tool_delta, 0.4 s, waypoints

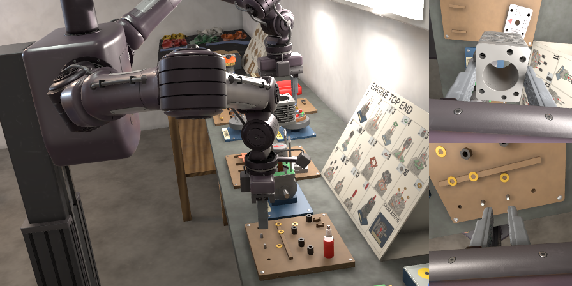R 46 562 916, -4 100 0, -5 0 -100, 18. L 140 406 1259, 0 100 0, 100 0 9, 57. Base. Camera 630, -4 38 93, 99 11 0

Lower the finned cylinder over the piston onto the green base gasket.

R496514525499505483500 L417475463500500500490 B500500500
